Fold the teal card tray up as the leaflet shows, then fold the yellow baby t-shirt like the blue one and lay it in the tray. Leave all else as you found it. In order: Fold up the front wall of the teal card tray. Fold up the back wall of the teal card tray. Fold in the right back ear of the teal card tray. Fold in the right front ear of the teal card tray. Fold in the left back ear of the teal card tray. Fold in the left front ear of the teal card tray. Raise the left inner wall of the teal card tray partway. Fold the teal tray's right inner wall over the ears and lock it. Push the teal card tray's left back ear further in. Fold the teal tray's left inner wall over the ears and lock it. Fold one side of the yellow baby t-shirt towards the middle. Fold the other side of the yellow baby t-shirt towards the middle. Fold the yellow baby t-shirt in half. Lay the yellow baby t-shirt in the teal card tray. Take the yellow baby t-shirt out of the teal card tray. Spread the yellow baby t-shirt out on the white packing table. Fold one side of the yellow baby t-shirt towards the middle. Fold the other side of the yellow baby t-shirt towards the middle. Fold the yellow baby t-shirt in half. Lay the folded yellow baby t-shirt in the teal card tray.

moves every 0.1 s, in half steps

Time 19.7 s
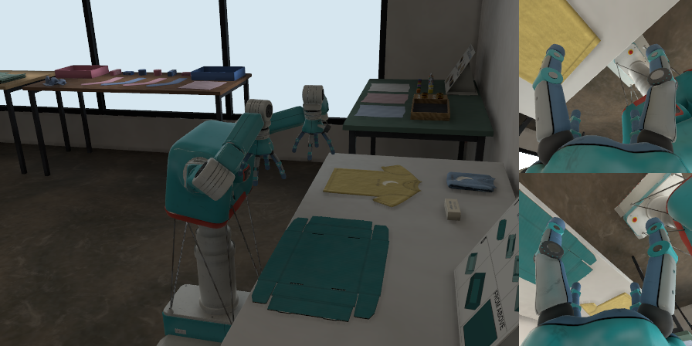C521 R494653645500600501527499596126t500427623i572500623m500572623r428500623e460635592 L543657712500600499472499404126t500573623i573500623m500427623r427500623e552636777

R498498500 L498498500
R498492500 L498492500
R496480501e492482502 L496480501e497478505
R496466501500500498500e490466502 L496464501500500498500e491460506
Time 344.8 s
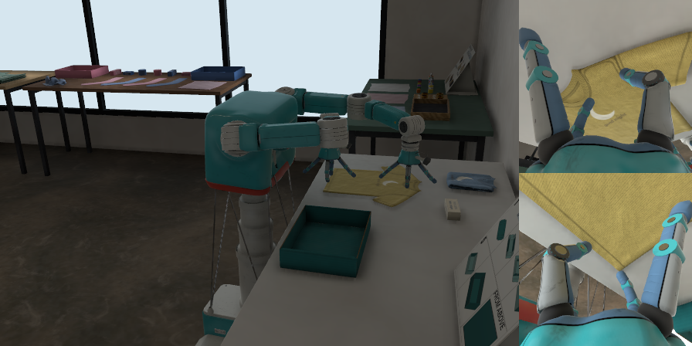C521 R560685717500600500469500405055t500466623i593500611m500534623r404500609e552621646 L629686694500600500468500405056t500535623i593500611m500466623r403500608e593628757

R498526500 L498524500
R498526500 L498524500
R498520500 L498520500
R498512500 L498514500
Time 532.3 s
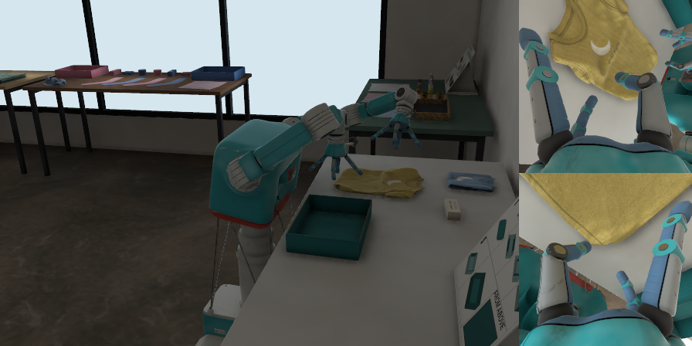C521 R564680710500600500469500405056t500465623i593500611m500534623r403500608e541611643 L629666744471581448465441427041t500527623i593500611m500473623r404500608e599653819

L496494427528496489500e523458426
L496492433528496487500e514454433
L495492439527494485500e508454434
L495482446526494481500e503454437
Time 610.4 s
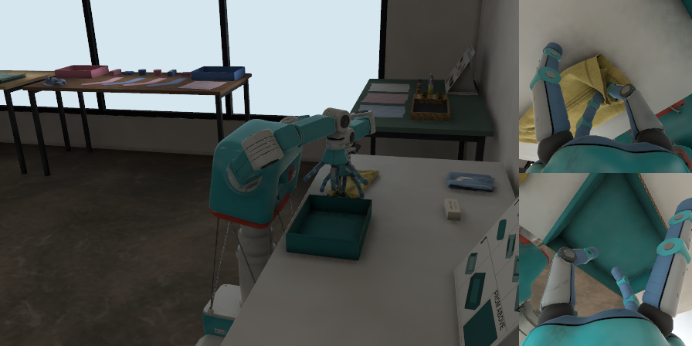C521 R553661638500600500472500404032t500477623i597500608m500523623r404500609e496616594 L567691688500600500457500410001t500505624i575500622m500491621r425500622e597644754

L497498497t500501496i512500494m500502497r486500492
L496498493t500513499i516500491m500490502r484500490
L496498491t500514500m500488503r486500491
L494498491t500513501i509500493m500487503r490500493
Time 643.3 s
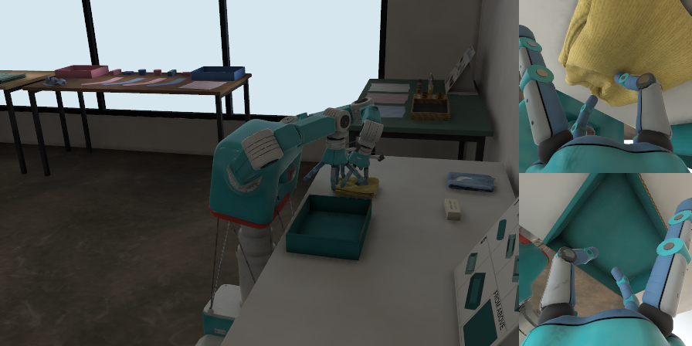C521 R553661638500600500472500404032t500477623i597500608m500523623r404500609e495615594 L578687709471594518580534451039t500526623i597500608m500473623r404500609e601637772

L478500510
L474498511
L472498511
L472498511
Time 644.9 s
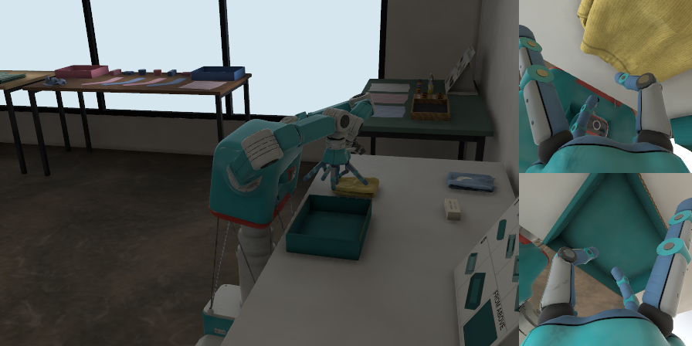C521 R553661638500600500472500404032t500477623i597500608m500523623r404500609e495615594 L562681716472594517580533450040t500526623i597500608m500473623r404500609e600632776

L510486508491520496500
L515486509486528495500
L517484510484530496500
L517484510486530493500
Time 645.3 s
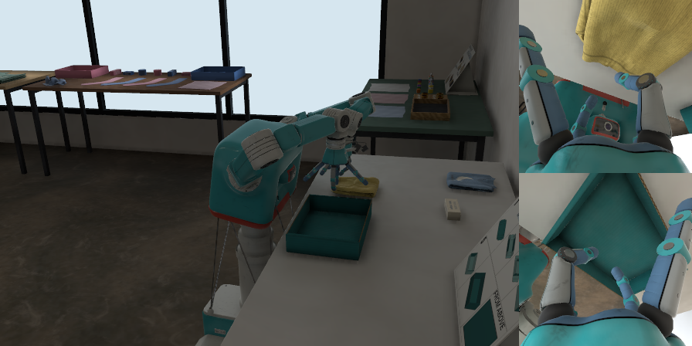C521 R553661638500600500472500404032t500477623i597500608m500523623r404500609e495615594 L566679718477597513570525433040t500526623i597500608m500473623r404500609e601632779

L515486511486530493500
L515488511484530494500
L517492512484530494500
L516494513486530493500
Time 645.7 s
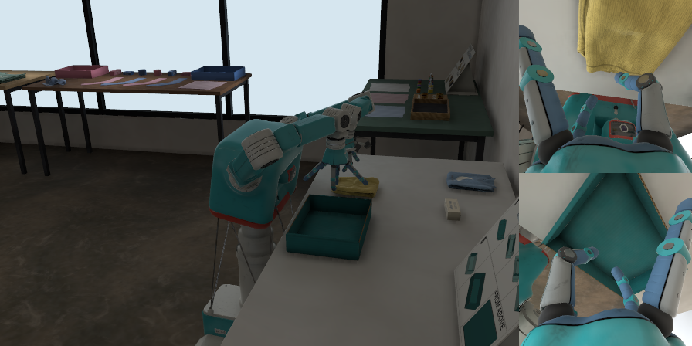C521 R553661638500600500472500404032t500477623i597500608m500523623r404500609e495615594 L569677720484598507556515419040t500526623i597500608m500473623r404500609e601633785

L515496511490530494500
L515496511495532495500
L515498511497534497500
L516498513497534497500e501504514
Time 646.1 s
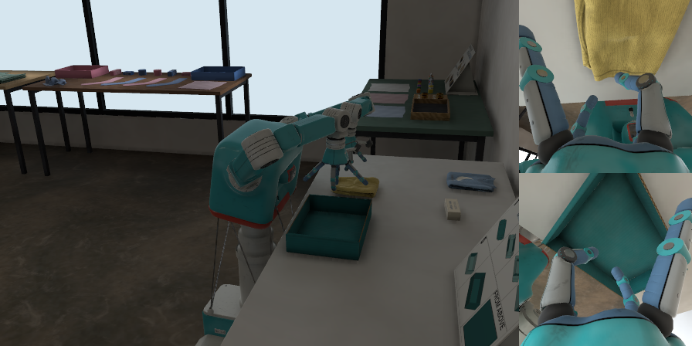C521 R553661638500600500472500404032t500477623i597500608m500523623r404500609e495615594 L573677722489599504536508407040t500526623i597500608m500473623r404500609e602635788

L516496513495534495500
L516496513495532495500
L515498511497532497500
L515498511497534497500
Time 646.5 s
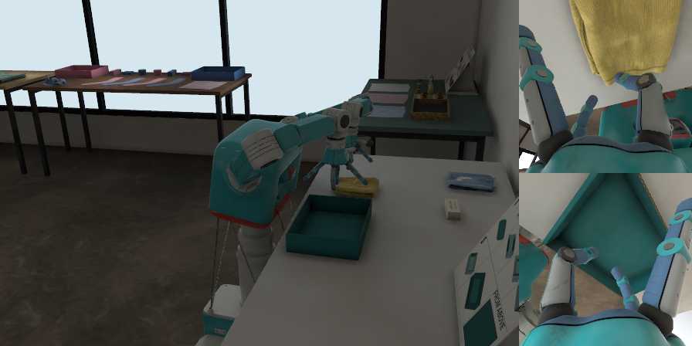C521 R553661638500600500472500404032t500477623i597500608m500523623r404500609e495615594 L577677725493600503512504401040t500526623i597500608m500473623r404500609e602636791

L514496513497534495500
L514498515497532495500
L516498513497532495500
L515498511495532497500
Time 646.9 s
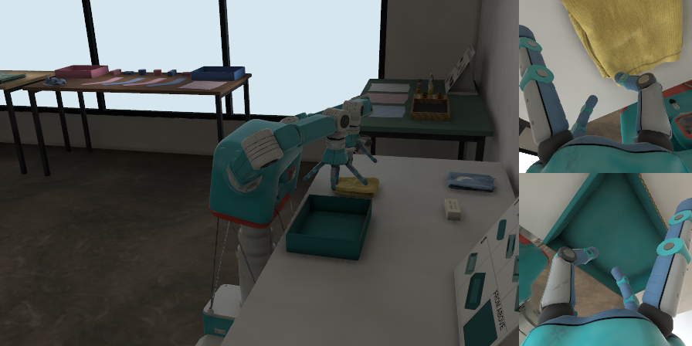C521 R553661638500600500472500404032t500477623i597500608m500523623r404500609e495615594 L581677727498600502484501401040t500526623i597500608m500473623r404500609e603638794

L511498510497528497500
L508498508497520497500
L503496505500510498500
hold
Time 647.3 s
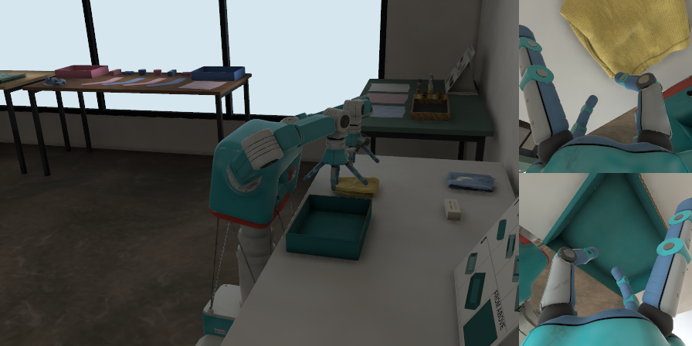C521 R553661638500600500472500404032t500477623i597500608m500523623r404500609e495615594 L583677729500600500469500405040t500526623i597500608m500473623r404500609e603639797

L498498500500500500500
hold
hold
L494502500496502501500
L487508499492502502500
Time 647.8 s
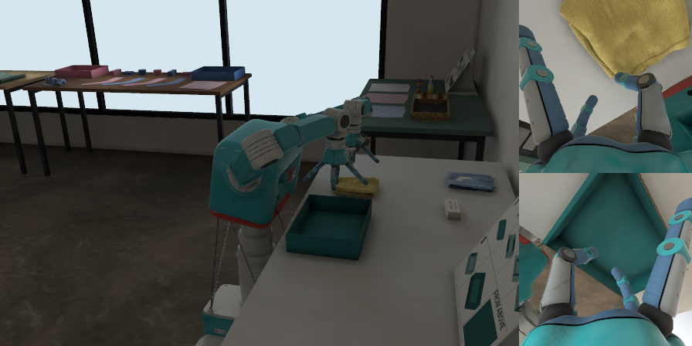C521 R553661638500600500472500404032t500477623i597500608m500523623r404500609e495615594 L583677729500600499468499405040t500526623i597500608m500473623r404500609e603640797

L481516499489502505500
L477522498485504506500
L481528499485504506500
L485532500486502503500
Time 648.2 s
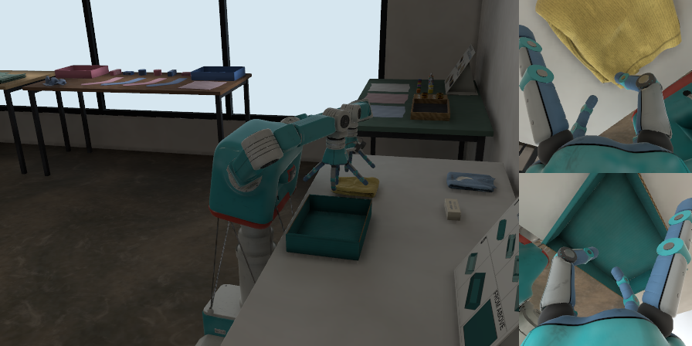C521 R553661638500600500472500404032t500477623i597500608m500523623r404500609e495615594 L579681728497599491466490406040t500526623i597500608m500473623r404500609e603644801

L491536498490502502500
L493534498
L496528499
L498520499
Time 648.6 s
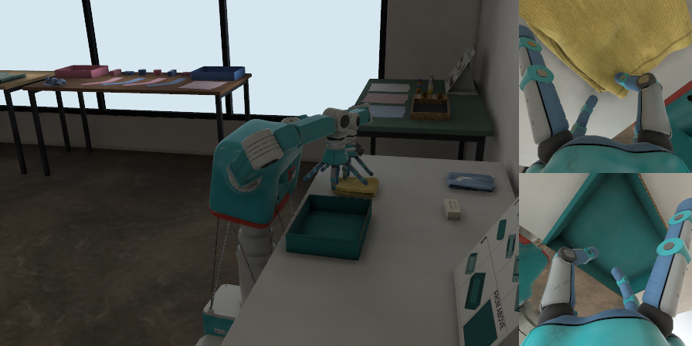C521 R553661638500600500472500404032t500477623i597500608m500523623r404500609e495615594 L578690728495599485466484407040t500526623i597500608m500473623r404500609e604649803

L498510500
hold
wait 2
L498500500
L498502500
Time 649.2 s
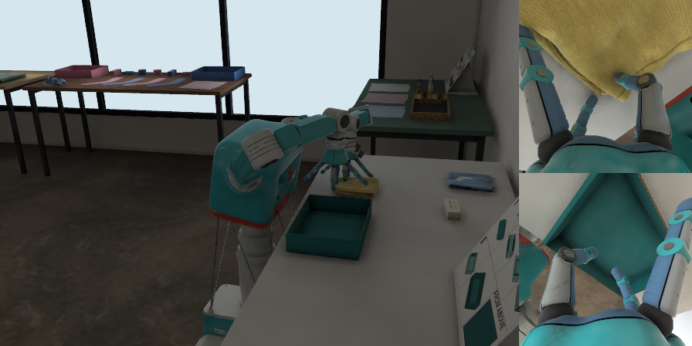C521 R553661638500600500472500404032t500477623i597500608m500523623r404500609e495615594 L578692728495599485466484407040t500526623i597500608m500473623r404500609e604650803

L498504499
L498504499
L498506500
L498506500
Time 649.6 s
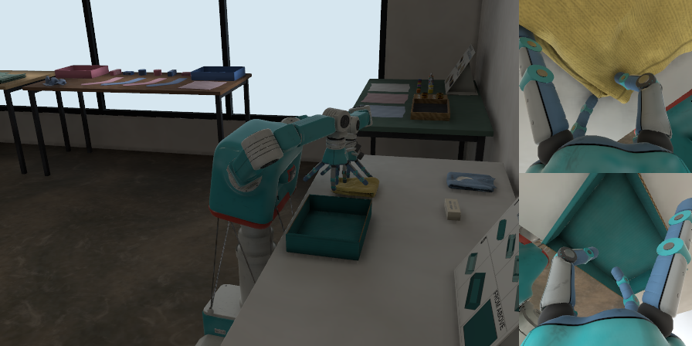C521 R553661638500600500472500404032t500477623i597500608m500523623r404500609e495615594 L577693727495599485466484407039t500526623i597500608m500474623r404500609e604651803

L498504499
L498504499
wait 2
Lt500501500
Lm500498501
hold
Lm500498502
Lt500501500
hold
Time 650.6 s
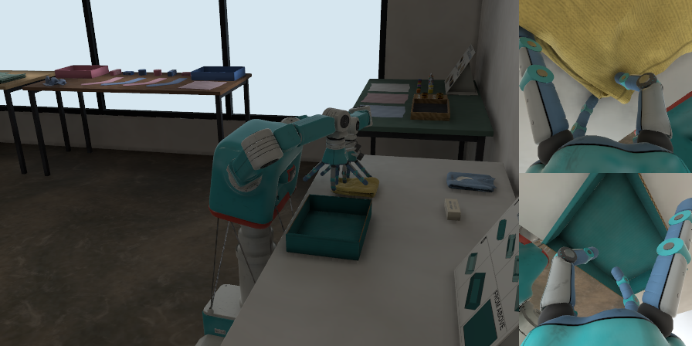C521 R553661638500600500472500404032t500477623i597500608m500523623r404500609e495615594 L577693727495599486466485407039t500527623i597500608m500475623r404500609e604651802

L500504498t500496500m500502501
L497504497497500503500m500504501
L497504495495500503500t500495500
L497502495494500501500t500495500m500504501
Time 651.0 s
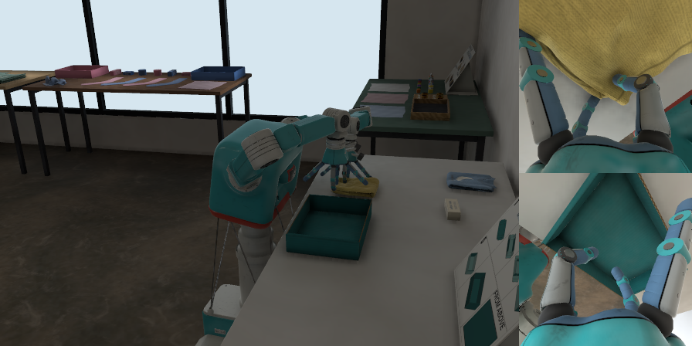C521 R553661638500600500472500404032t500477623i597500608m500523623r404500609e495615594 L577693726494598484466482408029t500522623i597500608m500479622r404500609e604652803

L497502495494500501500t500495500m500503501
L497504495493500504500t500495500m500504501
L497504497493500504500t500495500m500504501
L497502497494500501500t500495500m500503501
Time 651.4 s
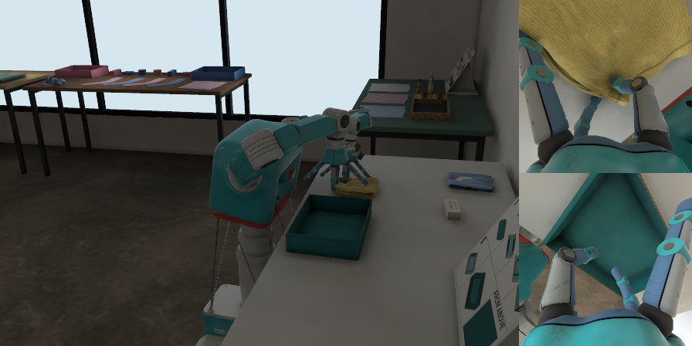C521 R553661638500600500472500404032t500477623i597500608m500523623r404500609e495615594 L577694725492597479466477409018t500517623i597500608m500486622r404500609e604653804

L497502495494500501500t500495500m500503501
L497502495495500503500t500495500m500504501
L497502497495500503500t500495500m500504501
L497504495494500501500t500495500m500504500
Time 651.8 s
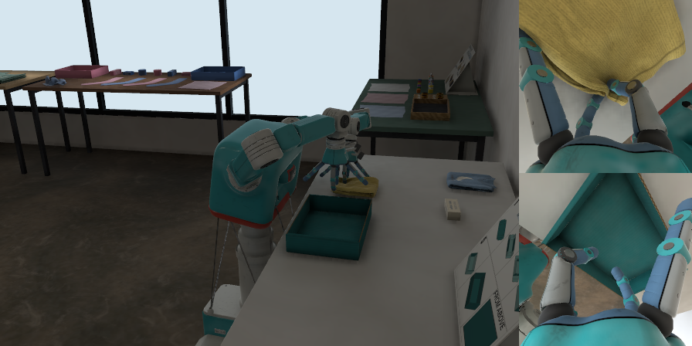C521 R553661638500600500472500404032t500477623i597500608m500523623r404500609e495615594 L576693724491596475467473410009t500512624i597500608m500490623r404500609e604655805

L497504495494500501500t500494500m500505500
L497504495495500503500t500498499m500502500
L497504497497500503500t500490494i498500501m500514492r501500501
L497504497t500481488i496500504m500525483r504500503
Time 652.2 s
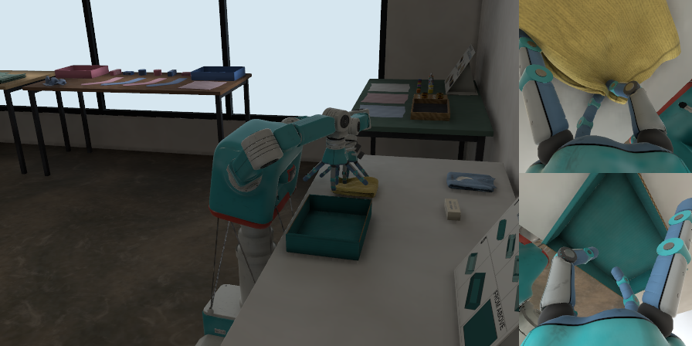C521 R553661638500600500472500404032t500477623i597500608m500523623r404500609e495615594 L576694723489595471467469411005t500509623i595500609m500491623r404500609e604656806

Lt500476484i495500504m500532475r506500505
Li495500504r505500504
Li495500504m500530476r505500504
Li495500504r505500504
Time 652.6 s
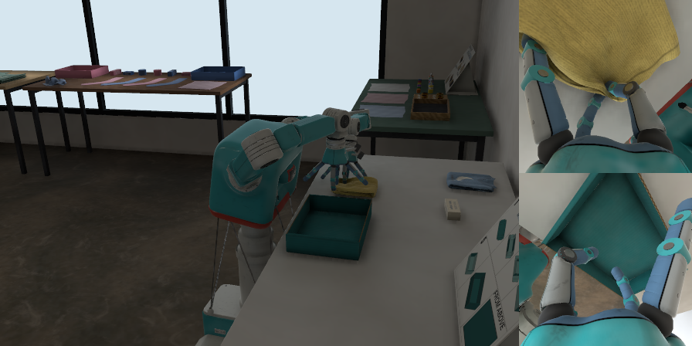C521 R553661638500600500472500404032t500477623i597500608m500523623r404500609e495615594 L576694723489595471467469411003t500508623i590500614m500492622r411500614e604656806

Li494500504r506500504
Li494500504r505500504
Li494500504
L498502500500500500500i494500503r503500502
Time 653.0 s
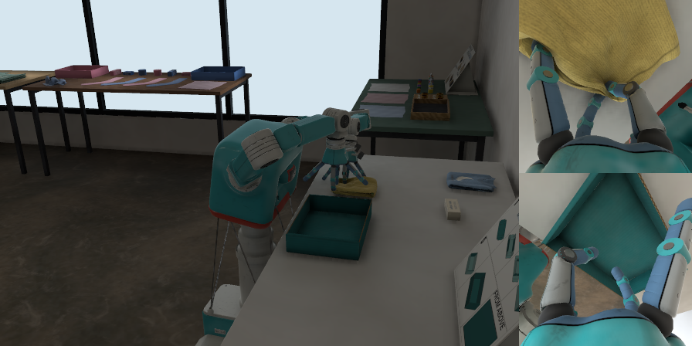C521 R553661638500600500472500404032t500477623i597500608m500523623r404500609e495615594 L576694723489595471467469411003t500508623i584500618m500492622r416500618e604656806

Li495500503r502500501
Li495500502r501500500
Li495500503r501500500
Lr502500501
Li495500502r504500502
Li497500501r504500502
R499498504t500498500m500503500 L498502500498500500500i497500501
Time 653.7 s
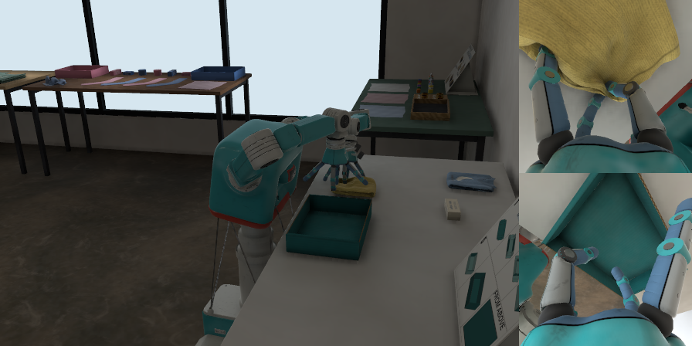C521 R553661638500600500472500404032t500477623i597500608m500523623r404500609e495615594 L576693723490595471467469411003t500508623i579500620m500492622r421500620e604656806

R502498516502500500500 L498498500493500504500i496500502r503500501
R506500533t500498500 L499492502489500505500
R509504551504502499500 L499490504487500505500r502500501
R511508561506502499500 L500490502487500505500
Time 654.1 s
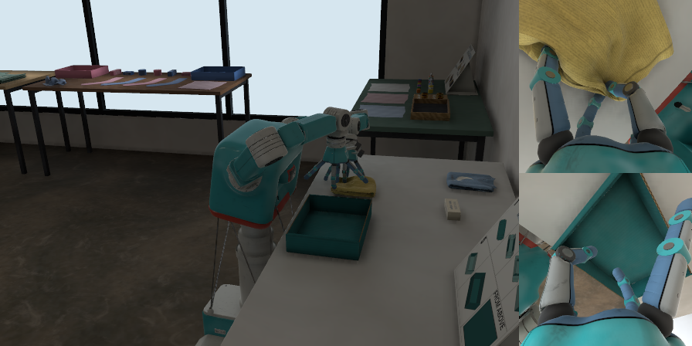C521 R554661644500600502471502404037t500475623i597500608m500525623r404500609e499614596 L576692723487592464468462413002t500508623i577500621m500493622r424500621e603657810

R512510563507502496500 L500490502485502506500
R512510565507502496500e535486524 L499490502485500506500
R512512565506502499500e536484528 L499492502485500506500
R512514563506502499500 L499492502483500506500
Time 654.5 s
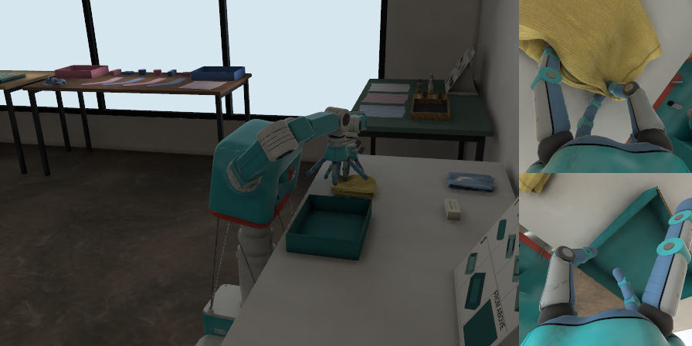C521 R557664658502600506470506405037t500475623i597500608m500525623r404500609e507611601 L576691723483587454470451418002t500508623i576500622m500493622r424500622e601660816

R514516563508502498500 L500494502483500506500
R514518563508502498500 L500492502483500506500
R514518563505502497500 L498494500483500506500m500529477
R514518563505502497500 L499494502483500506500
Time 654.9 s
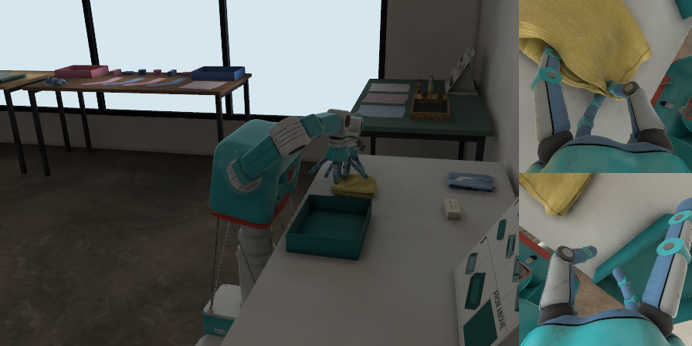C521 R560668670503599510469511406037t500475623i597500608m500525623r404500609e516610608 L576690723480581445472441424002t500509623i575500622m500493622r424500622e598663823

R513520561508502498500e537494534 L497496503483500506500
R515522560506502499500 L499496502483500506500
R515522560503502497500 L498496500483500506500
R515526560503502497500 L500496500485500506500
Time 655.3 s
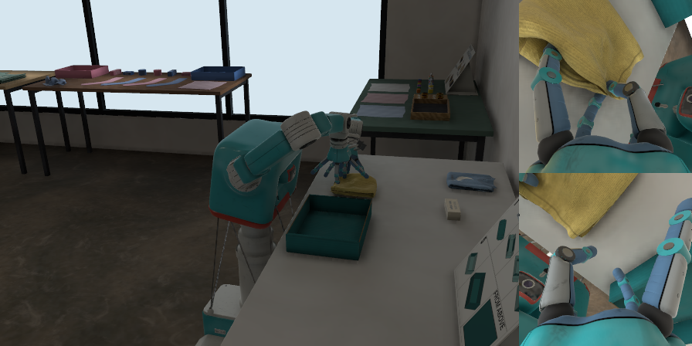C521 R564673685505599514467515407037t500475623i597500608m500525623r404500609e525609616 L576689723476571434475430433002t500509624i575500622m500494622r424500622e594667829

R512528557502502500500 L500496500490500502500
R513528552500502500500 L498496500496500501500
R511524543 L498498500
R505516528
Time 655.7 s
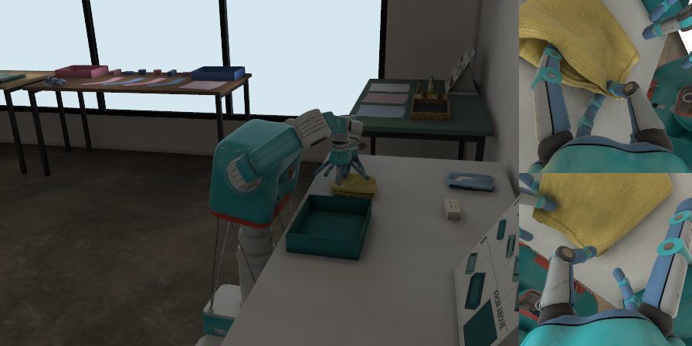C521 R567680696505599514466515407037t500475623i597500608m500525623r404500609e533611625 L576689723475568431476427436002t500509624i575500622m500494622r424500622e593668831

R501506512 L498498500
hold
hold
R499510504
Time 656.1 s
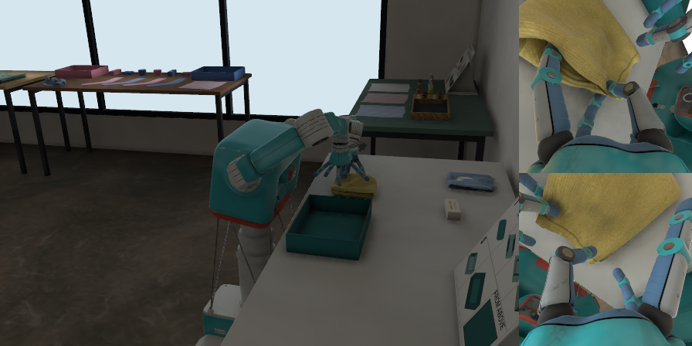C521 R567681698505599514466515407037t500475623i597500608m500525623r404500609e535611626 L576689723475568431476427436002t500509624i575500622m500494622r424500622e593668831

R498524509
R498530509
R499528504e508506508
R499530502e508506506
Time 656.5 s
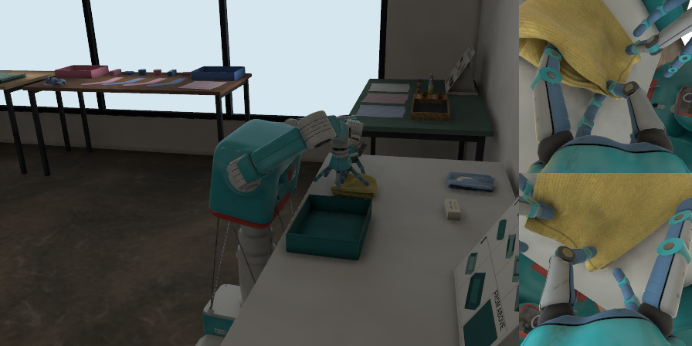C521 R567687699505599514466515407037t500475623i597500608m500525623r404500609e537613628 L576689723475568431476427436002t500509624i575500622m500494622r424500622e593668831

R499528502
R498516500
hold
hold
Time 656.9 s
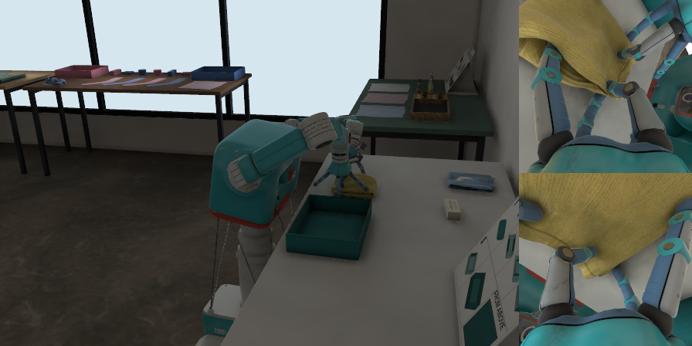C521 R567691699505599514466515407037t500475623i597500608m500525623r404500609e538614629 L576689723475568431476427436002t500509624i575500622m500494622r424500622e593668831

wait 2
R499498502
R499502502
R499504502
R498504500
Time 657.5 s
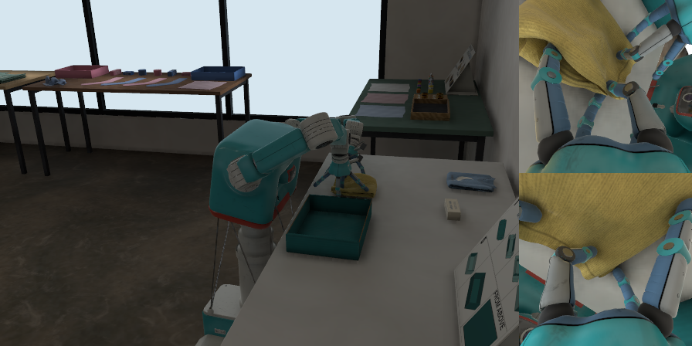C521 R568692700505599514466515407037t500475623i597500608m500525623r404500609e539614629 L576689723475568431476427436002t500509624i575500622m500494622r424500622e593668831

R498504500
R498504500
R499504502
hold
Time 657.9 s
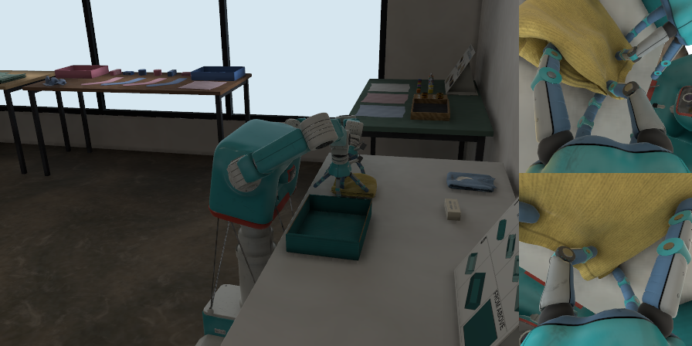C521 R568693700506599514466515407036t500475623i597500608m500525623r404500609e539615629 L576689723475568431476427436002t500509624i575500622m500494622r424500622e593668831

hold
Rt500499501m500501501
R498504500
hold
Rt500498501m500501502
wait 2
R499504502502500500500t500505500m500496501
R499504504504500499500
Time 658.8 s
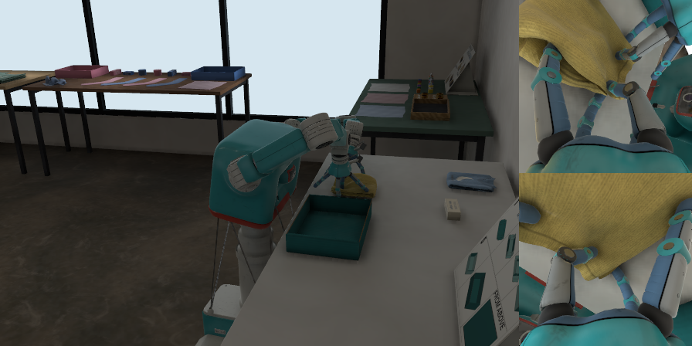C521 R568693700506599515466516407031t500477623i597500608m500522623r404500609e539615629 L576689723475568431476427436002t500509624i575500622m500494622r424500622e593668831

R501502506506500499500t500505500m500495500
R501502506506500499500t500505500m500495500
R499502504506500499500t500505500m500495500
R499502504506500499500t500505500m500496500
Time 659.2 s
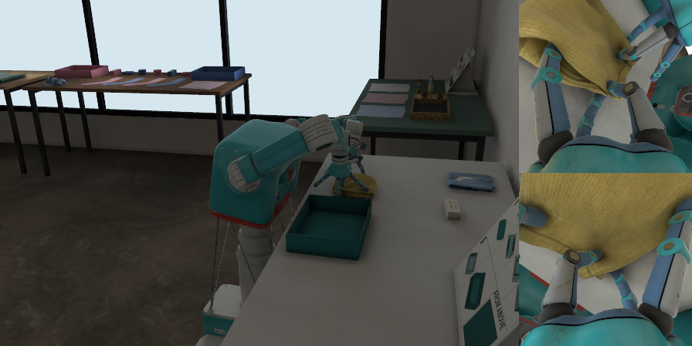C521 R568693701507598519466521408020t500483623i597500608m500516623r404500609e539615628 L576689723475568431476427436002t500509624i575500622m500494622r424500622e593668831

R499502504506500499500t500505500m500495500
R500504506506500499500t500505500m500495500
R499504504506500499500t500505500m500495500
R499502504504500499500t500505500m500495500
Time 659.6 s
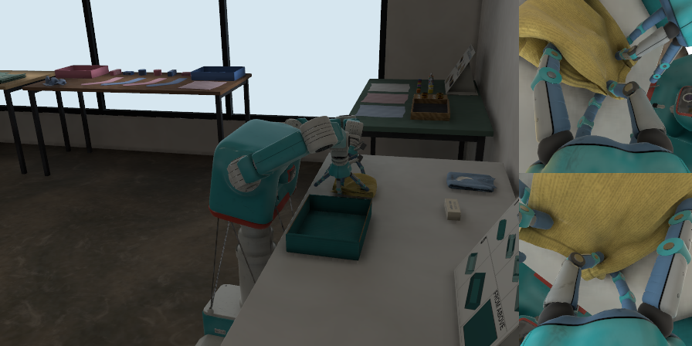C521 R569693702509597524466526409011t500488624i597500608m500513624r404500609e538616626 L576689723475568431476427436002t500509624i575500622m500494622r424500622e593668831

R499504504504500499500t500500499m500494500
R500504506506500499500t500499499m500494499
R500504506506500499500m500493499
R501502506506500499500m500493499
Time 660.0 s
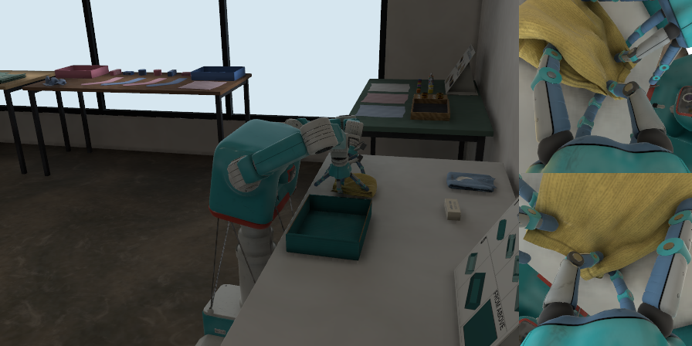C521 R569693703510596527467529410009t500487623i597500608m500509624r404500609e538617625 L576689723475568431476427436002t500509624i575500622m500494622r424500622e593668831

Rm500493500
R499502502t500501500m500492501
Rt500505498m500490498
R499504502t500515493i498500502m500481486r503500503
